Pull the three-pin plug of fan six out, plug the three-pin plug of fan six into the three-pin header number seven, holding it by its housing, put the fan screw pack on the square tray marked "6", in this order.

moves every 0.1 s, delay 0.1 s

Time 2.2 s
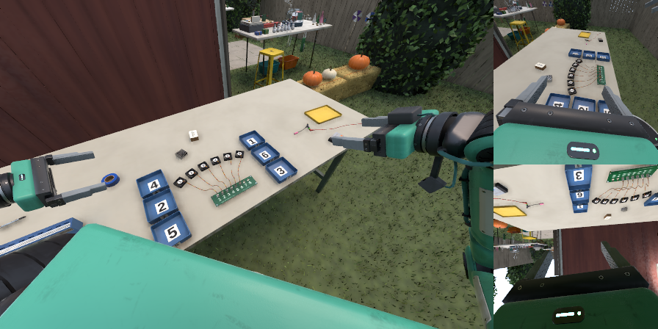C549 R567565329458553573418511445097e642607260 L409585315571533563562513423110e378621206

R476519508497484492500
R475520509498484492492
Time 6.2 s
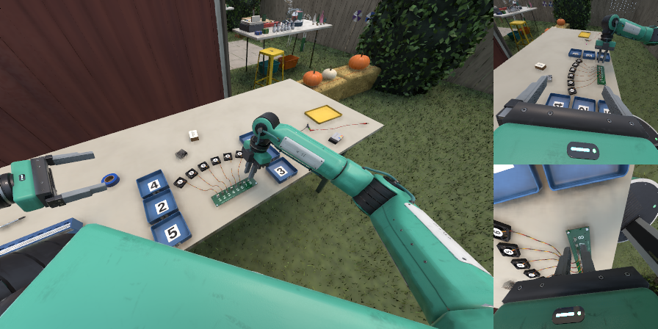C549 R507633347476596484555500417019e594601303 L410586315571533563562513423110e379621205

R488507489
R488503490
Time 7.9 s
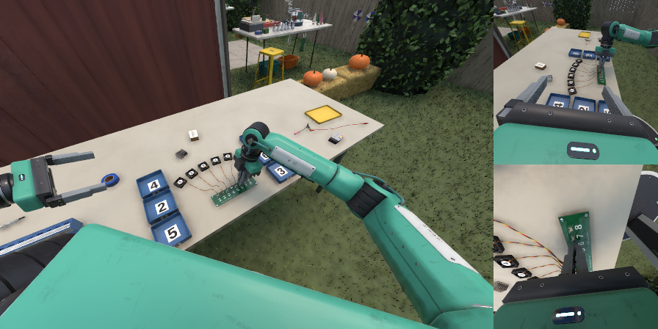C549 R499636341476596484555500417004e590604302 L410586315571533563562513423110e379621205

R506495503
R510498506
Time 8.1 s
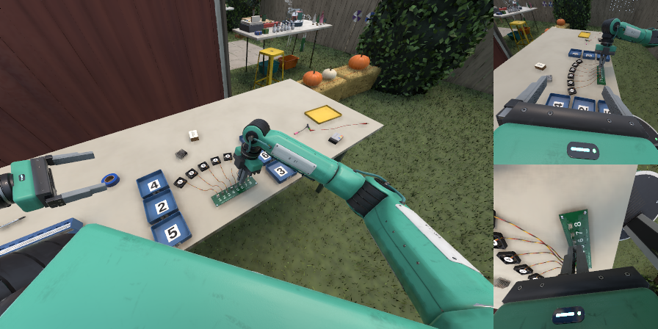C549 R500634342475596484555501417005e590603303 L410586315571533563562513423110e379621205

R512500506 L501499499
R508502504
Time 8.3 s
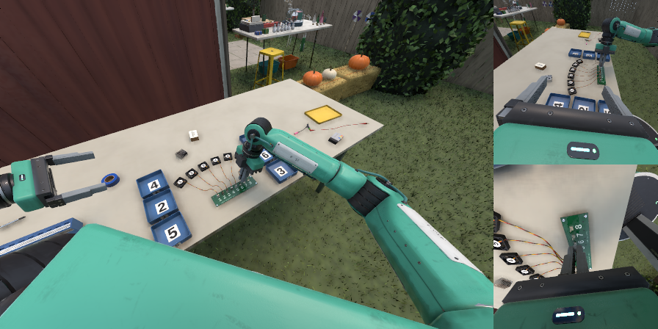C549 R501633343475596484556500417004e591602303 L410586315571533563562513423110e379621205

R504503501
hold
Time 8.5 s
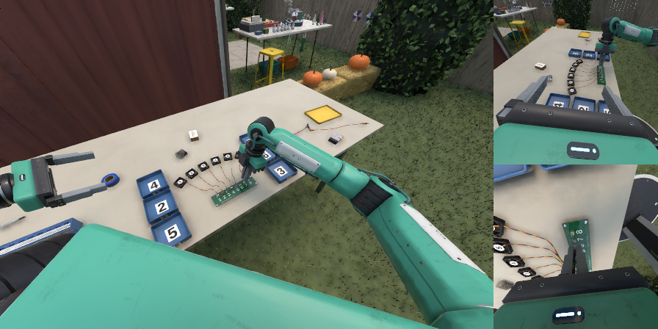C549 R503634344475596484555500417004e592602303 L410586315571533563562513423110e379621205

hold
hold
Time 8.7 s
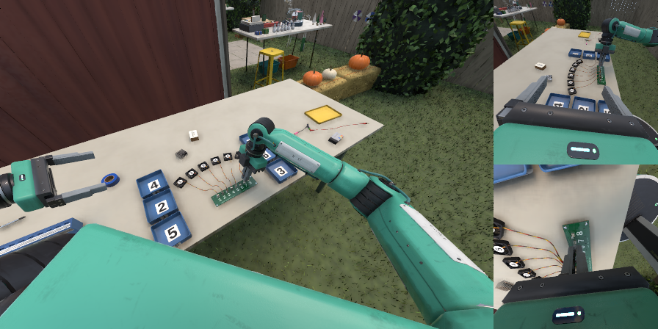C549 R503635345475596484555500417004e593602302 L410586315571533563562513423110e379621205

R500500499
hold
R500502499
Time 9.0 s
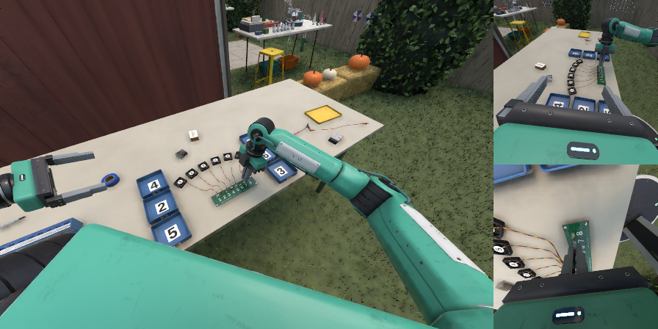C549 R503635345475596484555500417004e593602302 L410586315571533563562513423110e379621205

R501503499
R501504499
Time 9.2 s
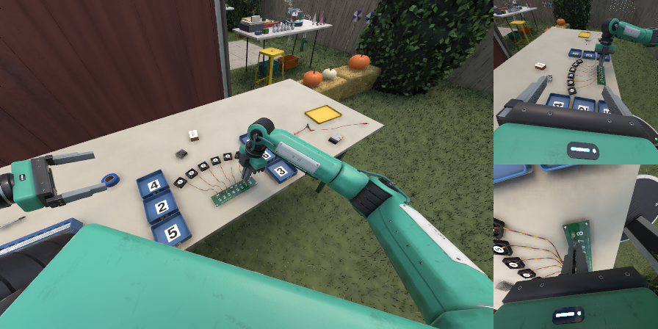C549 R503635345475596484555500417004e592602302 L410586315571533563562513423110e379621205

R500505499
R500506499
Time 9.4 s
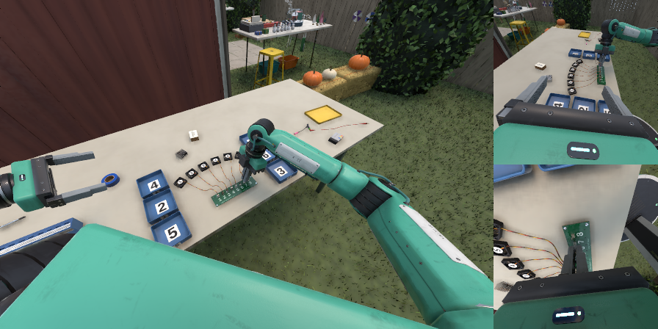C549 R503636345475596484556500417004e592603302 L410586315571533563562513423110e379621205

R500508499e497507498
R500509499
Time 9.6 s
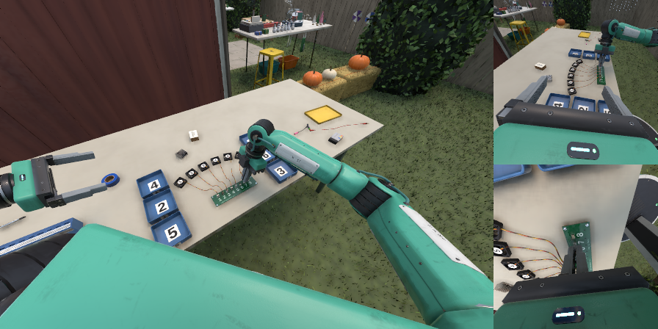C549 R503636345475596484556500417004e592603302 L410586315571533563562513423110e379621205

R500509499
hold
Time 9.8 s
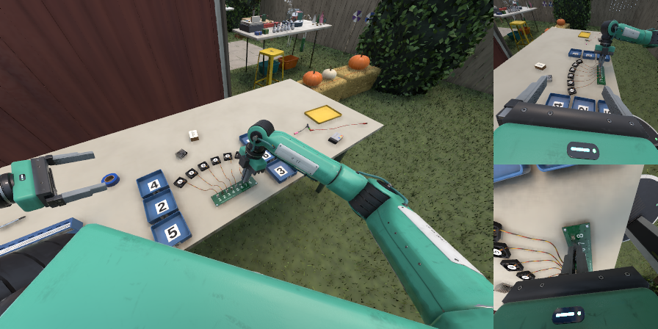C549 R503637345475596484556500417004e592604302 L410585315571533563562513423110e379621206

hold
R501503499
R501500499
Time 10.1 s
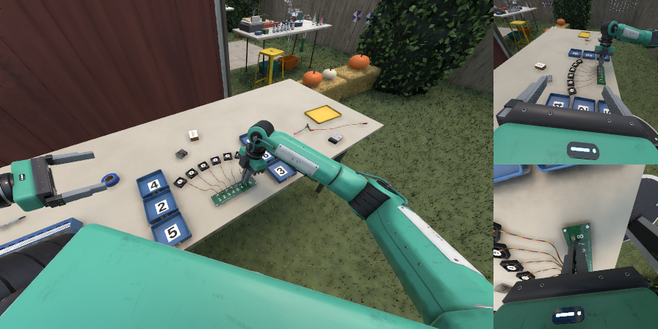C549 R503637345475595484556501417004e592604302 L410585315571533563562513423110e379621206

R501499499500500499500
hold
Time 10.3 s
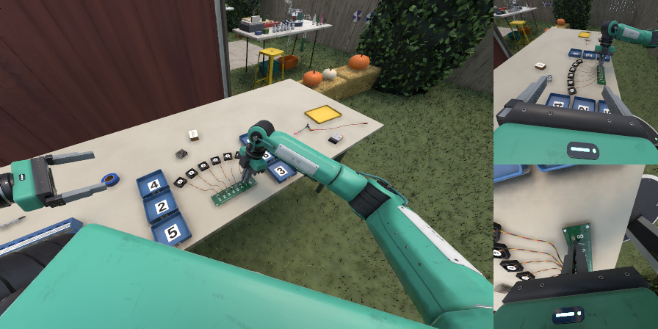C549 R503637345475595484556500417004e592604302 L410586315571533563562513423110e379621205

hold
R500501499
